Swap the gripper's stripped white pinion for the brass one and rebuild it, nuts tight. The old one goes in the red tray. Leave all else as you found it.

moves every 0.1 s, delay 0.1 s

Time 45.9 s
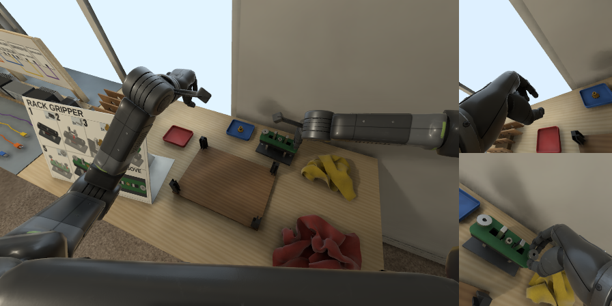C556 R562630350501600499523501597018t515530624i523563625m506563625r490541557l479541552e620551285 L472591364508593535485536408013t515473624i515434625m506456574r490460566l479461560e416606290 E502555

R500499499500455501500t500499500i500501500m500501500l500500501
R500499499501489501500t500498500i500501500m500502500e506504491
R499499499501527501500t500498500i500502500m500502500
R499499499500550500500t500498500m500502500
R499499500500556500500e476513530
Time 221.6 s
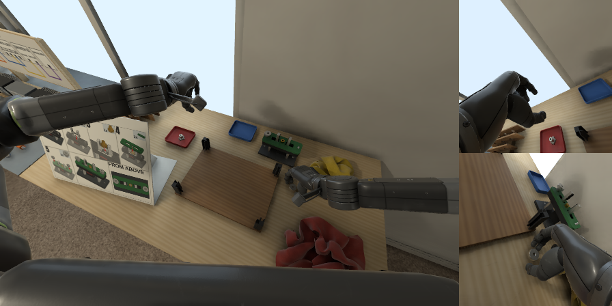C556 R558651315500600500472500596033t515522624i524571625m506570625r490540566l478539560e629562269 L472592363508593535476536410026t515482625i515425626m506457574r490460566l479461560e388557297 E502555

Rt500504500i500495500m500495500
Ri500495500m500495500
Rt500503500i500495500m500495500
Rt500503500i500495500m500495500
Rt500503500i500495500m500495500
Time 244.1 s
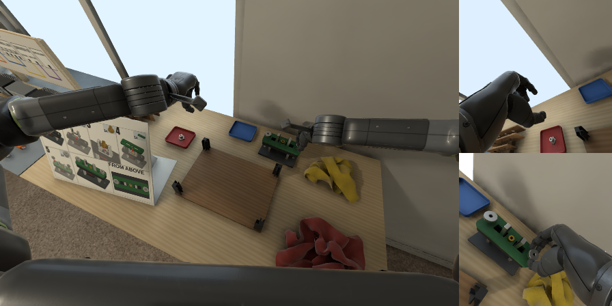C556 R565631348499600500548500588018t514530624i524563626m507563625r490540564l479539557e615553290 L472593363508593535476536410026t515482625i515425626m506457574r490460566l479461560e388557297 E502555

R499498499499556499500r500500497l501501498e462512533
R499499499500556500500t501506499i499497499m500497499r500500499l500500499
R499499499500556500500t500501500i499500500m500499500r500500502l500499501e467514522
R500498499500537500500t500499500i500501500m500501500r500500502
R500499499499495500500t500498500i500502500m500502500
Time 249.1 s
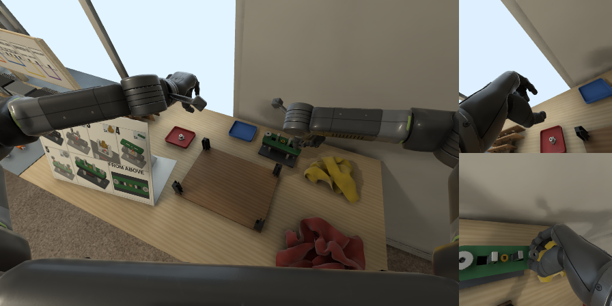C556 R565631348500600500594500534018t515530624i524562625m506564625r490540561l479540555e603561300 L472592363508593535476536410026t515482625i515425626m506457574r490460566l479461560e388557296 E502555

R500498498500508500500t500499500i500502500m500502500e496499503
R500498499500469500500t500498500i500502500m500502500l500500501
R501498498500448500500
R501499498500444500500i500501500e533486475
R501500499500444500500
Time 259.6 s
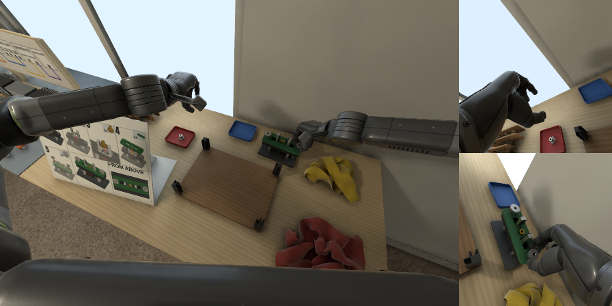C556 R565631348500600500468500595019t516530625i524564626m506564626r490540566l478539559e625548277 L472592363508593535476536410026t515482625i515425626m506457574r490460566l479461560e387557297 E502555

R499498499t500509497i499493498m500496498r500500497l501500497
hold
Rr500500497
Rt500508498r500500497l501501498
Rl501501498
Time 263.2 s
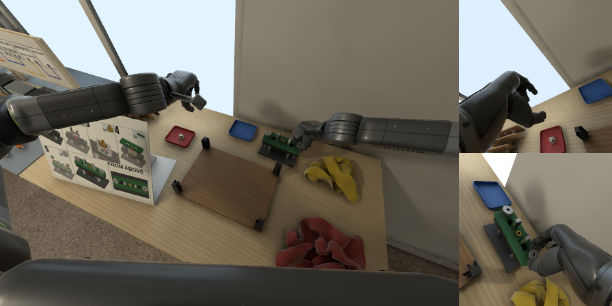C556 R565631348500600499513501599019t514530624i524563626m507565625r490540565l479539559e621551284 L472592363508593535476536410026t515482625i515425626m506457574r490460566l479461560e388557297 E502555

R500499500500557500500t502509498m499495498r500500497l501500497
R500498499500556499500t502510497i499494498m499495498r500500497
R500499499500556499500l500500498e462513532
R500499499500557499500t501505499i499497499m500498499r500500499l500500499
R500498499499557500500t500499500i499500500m501501500r500500502l500500501
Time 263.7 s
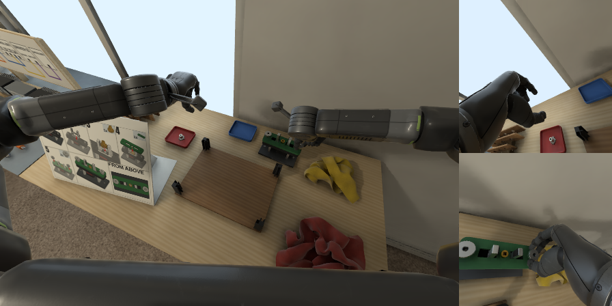C556 R565631348500600501589500545018t514530624i524562625m506564625r490540561l479539555e604557300 L472592363508593535476536410026t515482625i515425626m506457574r490460566l479461560e388557296 E502555

R500498499499532500500t500499500i500501500m501502500r500500502
R500499498499491500500t500498500i500502500m500502500e504495498
R500499498500458500500t500497500i500502500m500502500
R501499498500445500500
R501499499500443500500t500499500i500502500e533486474
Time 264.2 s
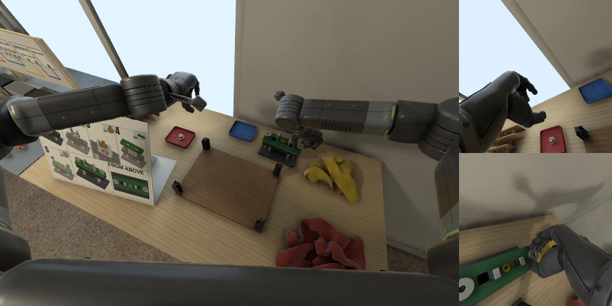C556 R565631348500600500591500542024t514527624i524565626m506567625r490540563l479539556e607556297 L473592362508593535476536410026t515482625i515425626m506457574r490460566l479461560e388557296 E502555

R500499499501444500500i500503500r500500501l500500502
R500499499501444500500t501500500r500500502e533486467
R500499499500444500500
R500498499500445501500t501504500i500493499m500495500r500501502l500500502
R500498499500447501500e519488474
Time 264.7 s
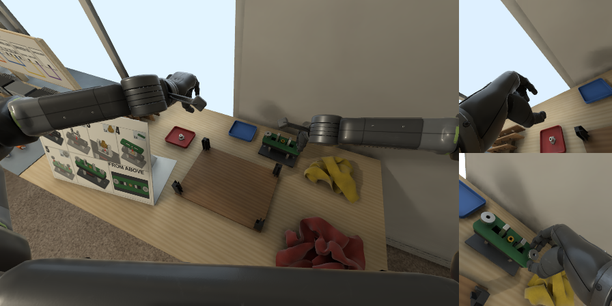C556 R565631348501600499516501599026t515527624i524568626m506568625r490540565l479539558e622550282 L472592363508593535476536410026t515482625i515425626m506457574r490460566l479461560e388557297 E502555

R501498499501456501500
R500498500501473501500t500500501i499500500m500501500
Rt500503499i499498499m500498499
Rt500507498i499496499m500496498r500500497l500500498
Rt501511497i499494499m500494498l501500497
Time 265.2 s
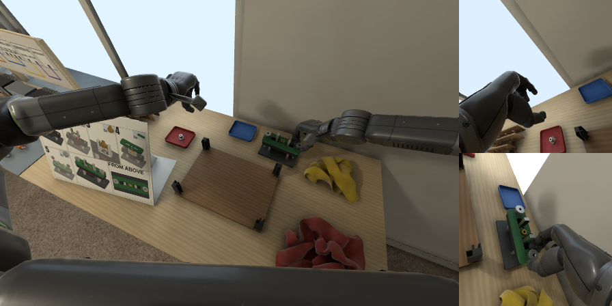C556 R565631348500600500466500594020t515529624i524563625m506565625r490541566l479539559e625546278 L472592363508593535476536410026t515482625i515425626m506457574r490460566l479461560e387557297 E502555

Ri499495499r500500497
Rt501511497i499495498m500494498r500500497l501501497
R500499499500506500500t501512497i499494498r500500497
R500499499500525500500m499494498l500500498
R500499499500543500500r500500497l500500498
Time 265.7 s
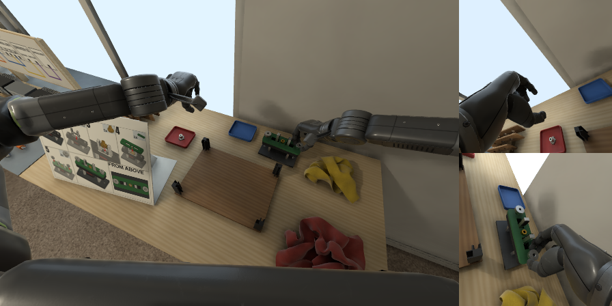C556 R565631348500600500472500596018t515530624i524562625m507564625r490541561l479540555e625548278 L472592363508593535476536410026t515482625i515425626m506457574r490460566l479461560e387557297 E502555

R499499499500553500500l500500498
R499499500500555499500m500493498r500501497l500501498
R499499500500556499500
R500499500500557499500e466512535
R500499499500556499500m500494498r499501498l500501499e463507534
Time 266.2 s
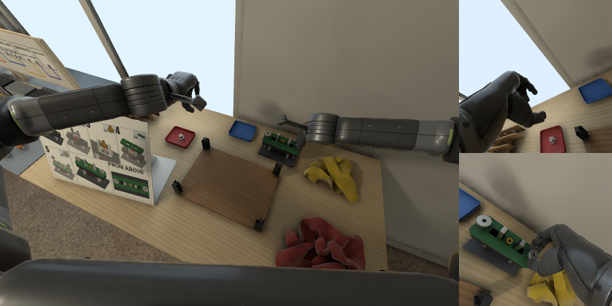C556 R565631348499600500560501580017t515530624i524562625m506563625r490541558l479541552e613557292 L472592363508593535476536410026t515482625i515425626m506457574r490460566l479461560e388557297 E502555

R499499499500556499500
R499499499500556499500e466512524
R499499499500551500500
R499499499499532500500
R499499498499513500500
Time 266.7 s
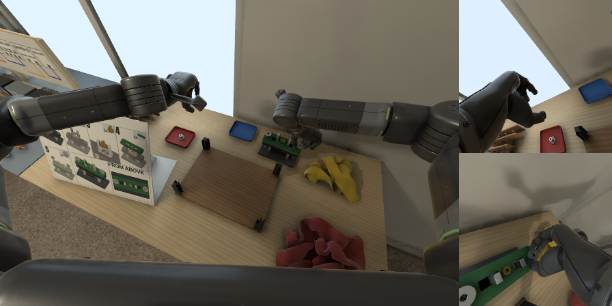C556 R565631348500600501600500501017t515531624i524562625m506564625r490542556l478542551e599562302 L473592363508593535476536410026t515482625i515425626m506457574r490460566l479461560e388557296 E502555

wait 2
Rt501511497r500501500
Rt500505499i499497499m500497499
Rt500499500i500501500m500501500r500499500
Rr500499500
R500499499t500498500i500501500m500502500
Rt500498500i500502500m500502500
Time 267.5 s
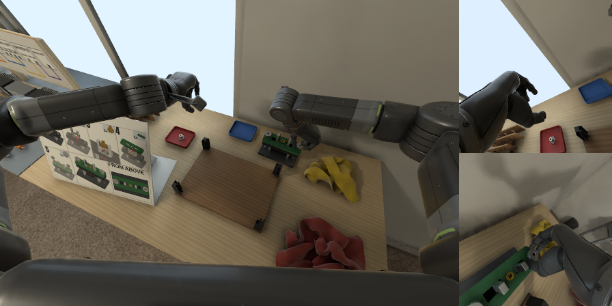C556 R565631348500600500600500496022t515529624i525565626m506566626r490541556l478542551e598562303 L472592363508593535476536410026t515482625i515425626m506457574r490460566l479461560e388557296 E502555

Rt500497500
Rt500498500i500502500
Rt500499500
R500499499501486500500
R500499499501466500500r500499502l500498504e517488491
R501499498500450500500i499500500r500499506l500499503
R501499498500445500500i499498500m500498499l501498507
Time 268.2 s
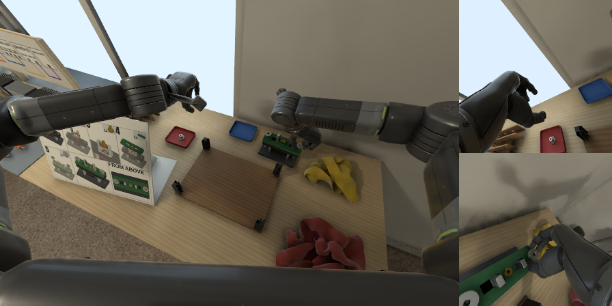C556 R565631348500600500597500526025t515527624i525567626m506567626r490541558l478540553e604559299 L473592363508593535476536410026t515482625i515425626m506457574r490460566l479461560e388557296 E502555

R501499498500444500500t500505500i499494500m500494499r500500507l501499506e536485472
R500498499500445500500r500500505
R500498499500471500500i500499500m501500500
R499499499500513501500t500502499i500498499m500499499e491503508
R499499500500544501500t499506498i499495498m500496498r500500499l500500498
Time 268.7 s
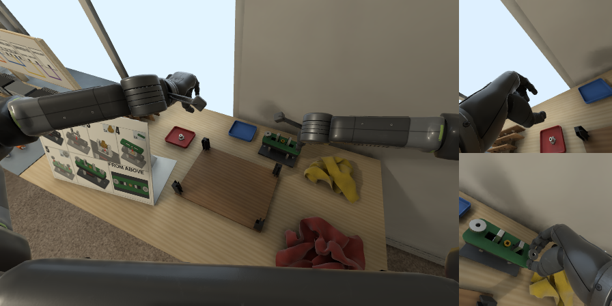C556 R565631348501600500555500584020t516529625i524565626m506565626r490540566l479539560e614555292 L472592363508593535476536410026t515482625i515425626m506457574r490460566l479461560e387557297 E502555

R498499500500555500500t500508497i499493498m500494498r500500497l501500497e465513529
R499499499500557499500t501509497m500494498
R500499499500556499500t503510497m500494498r500500497l501501497e466515522
R500499498500543500500t503511497i499494498r500500497
R499498498500521500500m499493498l500500498
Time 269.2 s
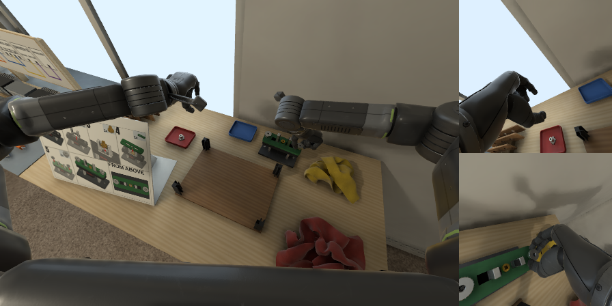C556 R565631348500600500600500506018t514530623i524563625m506564625r490540563l479540556e599562302 L473593363508593535476536410026t515482625i515425626m506457574r490460566l479461560e388557296 E502555

Rt504511497r500500497l500500498
Rl500500498
R500499498500500500500
Rt502508499i499495499m500496499r500500499l500500499
Rt500502500i500498500m500499500r500500501l500500501
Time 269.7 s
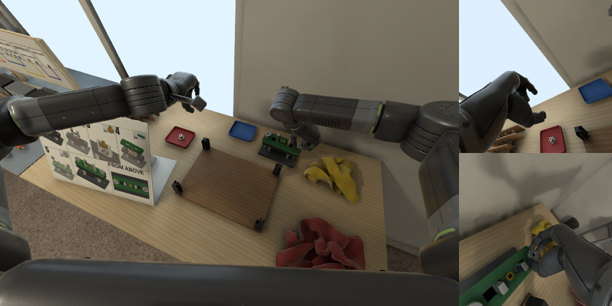C556 R565631348500600500600500496017t515531623i525563625m505563625r490540559l479540554e598562303 L472592362508593535476536410026t515482625i515425626m506457574r490460566l479461560e388557296 E502555

Rt499499500i500501500m500501500
Ri500501500m500502500
R500499499t500498499i499502499m500502499
Rm500502500
Rm500501500
hold
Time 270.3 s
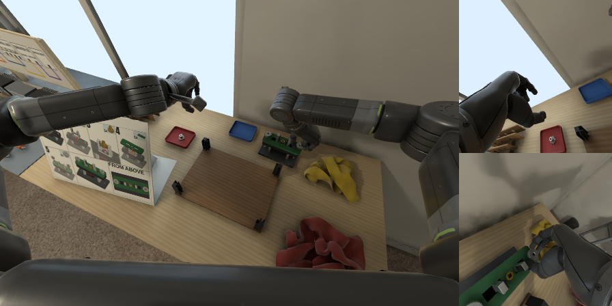C556 R565631348500600500600500496023t514528623i524566625m505566625r490540560l478540555e598562303 L472592363508593535476536410026t515482625i515425626m506457574r490460566l479461560e388557296 E502555

R500499499500495500500t500501500
R500499499500476500500
R500499499500457500500e523487487
R501498499500447500500
R501498499500445500500t501500501i500498500m501500500r500500506l501499505e533484476
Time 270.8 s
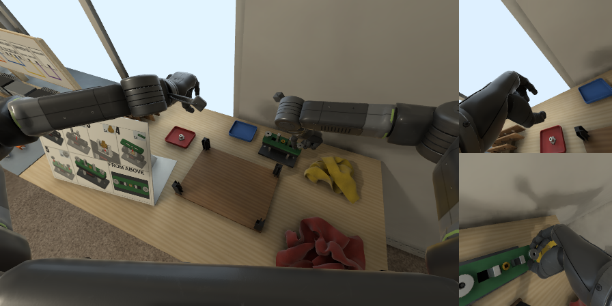C556 R565631348500600499590500544022t514529623i524566625m505566625r490540560l478540555e606558298 L473592363508593535476536410026t515482625i515425626m506457574r490460566l479461560e388557296 E502555

R501499498500445501500t501497501i500497500
R500499498500454501500
R500499499501491500500t500501500i499501500m500499500l500500501e507497494
R500499500501531500500t500507499i499499500m500497499r500500499l500500499
R499499500501552500500t501512497i499496499m500494498r500500497l500500497e467511529
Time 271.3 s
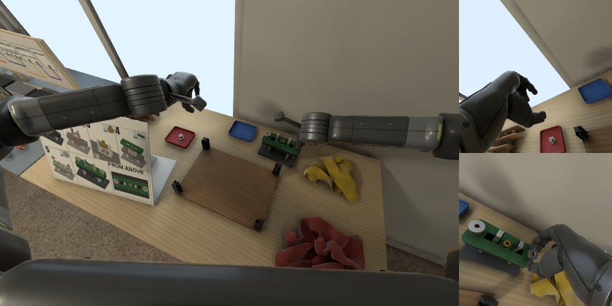C556 R565631348500600500567500574022t515529624i524565625m506565625r490540566l479539559e612555293 L472592363508593535476536410026t515482625i515425626m506457574r490460566l479461560e387557297 E502555

R498499500500556500500t501511497i499495499l501500497
R499499500500556500500t502511497i499494498m500495498r500500497
R500499499500551500500t505510498r500500497l501501497e472514517
R500498499500534500500t507510498m499494498
R500498499r500500497
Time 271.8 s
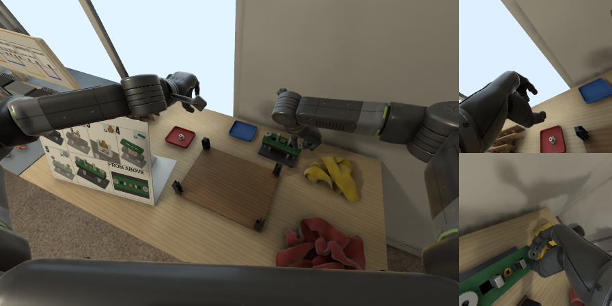C556 R565631348500600500600500499018t511531623i524564625m507564625r490540561l479540555e599562303 L473592363508593535476536410026t515482625i515425626m506457574r490460566l479461560e388557296 E502555

Rt508510498i499495499r500500497l500500498
hold
hold
R500499500t504504499i499497499m500498499
Rt499500500i500500499m500501500r500500501l500500501
Rt500499500i500501500
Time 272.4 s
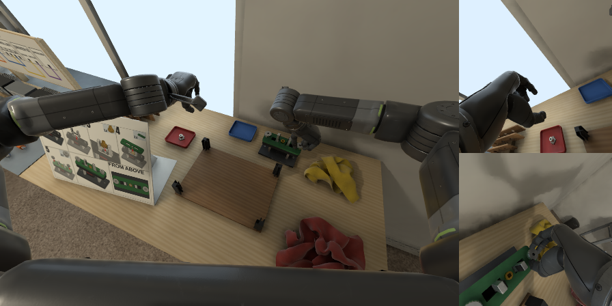C556 R565631348500600500600500496018t511531624i524564625m506564625r491540558l479540553e598562303 L472592363508593535476536410026t515482625i515425626m506457574r490460566l479461560e388557297 E502555

Rt500498500i500502500m500502500
Rt501498500i500502500m500502500
Rt501497500i500503500m500504500
Rt502494500i500505500m500506500r500500502l500500502
Rt503494500r500501503l501499503
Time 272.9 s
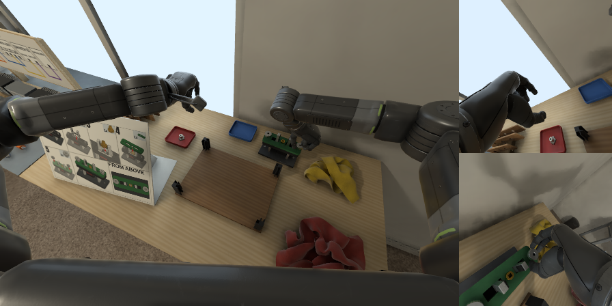C556 R565631348500600500600500496027t511527624i524568625m506569625r491540560l479540554e598562303 L472592363508593535476536410026t515482625i515425626m506457574r490460566l479461560e388557296 E502555

Rt503495501r500500504
Ri500502501r499501503l500499503
R500491499t502499501r500500502
R500478499r500500502e501482502
R502472501501494498500t501494500i500506500m501506501r500500502l500500501e504474501
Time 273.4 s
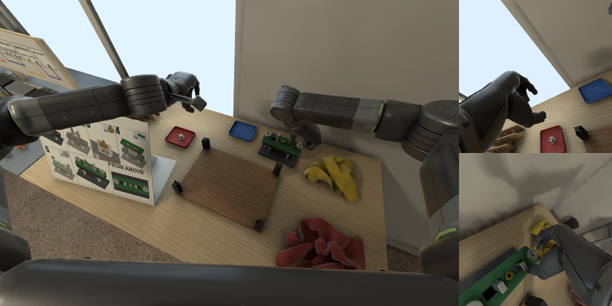C556 R565628348500600500600500496035t515522625i524572626m506572625r490540564l479538558e599559303 L472592363508593535476536410026t515482625i515425626m506457574r490460566l479461560e388557296 E502555

R504476503503485496500t500492500i500508500m501508501l500501501e509476497
R506484505505475494500e513483493
R508488506507468493500m500504500e517485489
R509491507507465493500e521487485
R510491507507464492500e525489481
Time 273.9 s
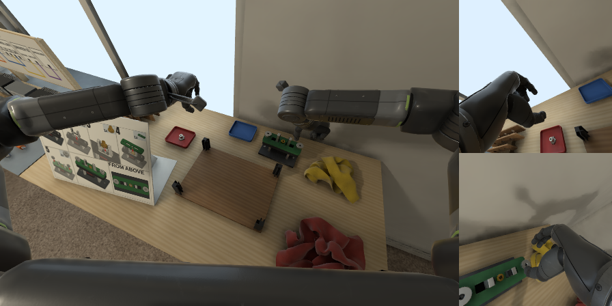C556 R568620351507599511592489538051t515514625i524580626m507580626r490540566l478539559e606550299 L472593363508593535476536410026t515482625i515425626m506457574r490460566l479461560e388557296 E502555

R510491507507463492500e526489478
R509491507508464492500e527490475
R510490508508464493500e530491469
R510491507508464493500e532494464
R510492506507468493500e527496466
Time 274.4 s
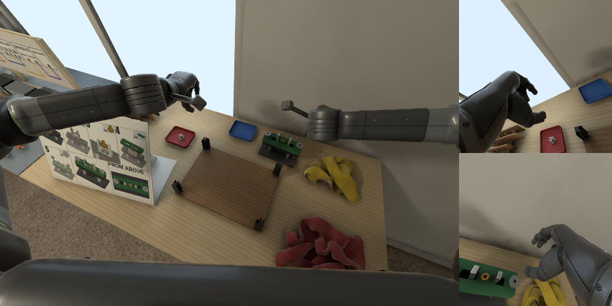C556 R573615357509595529549471582051t515514625i524580626m506581626r490540566l478539559e620545285 L472592363508593535476536410026t515482625i515425626m506457574r490460566l479461560e388557297 E502555

R507494504505475494500
R504494504504484497500
R502498501502493499500
R500499500501498500500
hold
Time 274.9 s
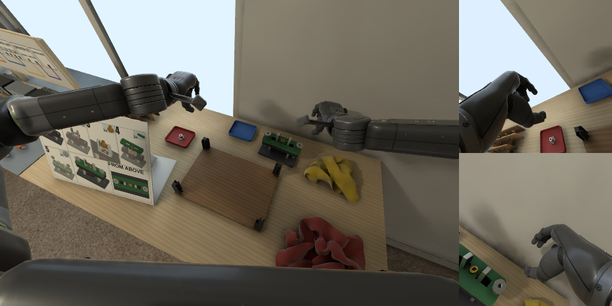C556 R575613358506593536524464590051t515514625i524580626m506581626r490540566l478539559e625545277 L472592363508593535476536410026t515482625i515425626m506457574r490460566l479461560e387557297 E502555

hold
hold
hold
R501499499
hold
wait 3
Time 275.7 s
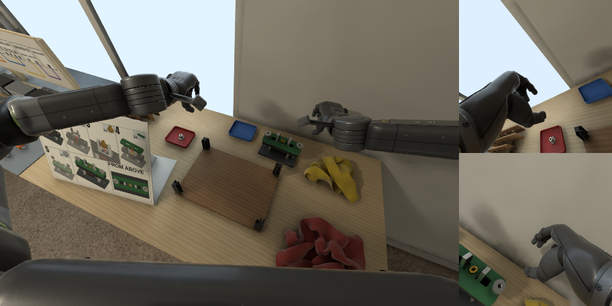C556 R575613359506593536525464590051t515514625i524580626m506581626r490540566l478539559e625545277 L472592363508593535476536410026t515482625i515425626m506457574r490460566l479461560e388557297 E502555

hold
hold
hold
hold
hold
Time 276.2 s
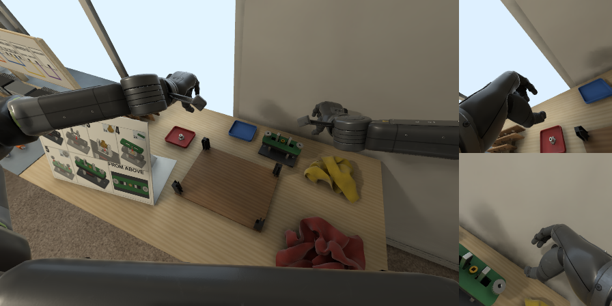C556 R575613359506593536525464590051t515514625i524580626m506581626r490540566l478539559e625545277 L472592363508593535476536410026t515482625i515425626m506457574r490460566l479461560e388557297 E502555

done
